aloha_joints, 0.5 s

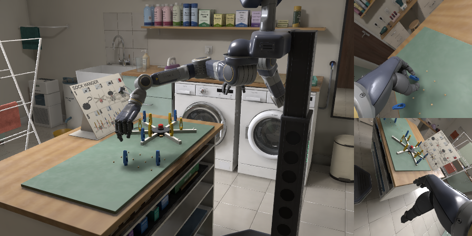R joints 106 43 -50 111 86 -116 -53, 270 -402 172, 0 0 -100, 71 71 0, 96, tips 15 -12 123, 21 106 124, 4 106 125, -13 107 122, -28 104 102. L joints -37 85 98 88 -107 -51 39, 509 368 120, 0 0 -100, -15 -99 0, 13, tips 15 -27 125, 15 -67 126, 6 -43 74, -10 -40 66, -21 -39 60. Torso joints 613. Base. Camera -252 1441 603, 42 -86 -30, -90 -43 -1
[-0.647, 1.477, 1.707, 1.537, -1.867, -0.893, 0.680, 0.14, 0.015, -0.027, 0.125, 0.015, -0.067, 0.126, 0.006, -0.043, 0.074, -0.010, -0.040, 0.066, -0.021, -0.039, 0.060, 1.858, 0.756, -0.869, 1.940, 1.502, -2.018, -0.922, 1.00, 0.015, -0.012, 0.123, 0.021, 0.106, 0.124, 0.004, 0.106, 0.125, -0.013, 0.107, 0.122, -0.028, 0.104, 0.102, 0.613, 0.000, 0.000, 0.000]

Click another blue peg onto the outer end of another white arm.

[-0.551, 1.428, 1.728, 1.532, -1.861, -0.892, 0.747, 0.13, 0.015, -0.027, 0.125, 0.015, -0.067, 0.126, 0.006, -0.043, 0.074, -0.010, -0.040, 0.066, -0.021, -0.039, 0.059, 1.858, 0.756, -0.869, 1.939, 1.501, -2.018, -0.924, 1.00, 0.015, -0.012, 0.123, 0.021, 0.106, 0.124, 0.004, 0.106, 0.125, -0.013, 0.107, 0.122, -0.028, 0.104, 0.102, 0.614, 0.000, 0.000, 0.000]
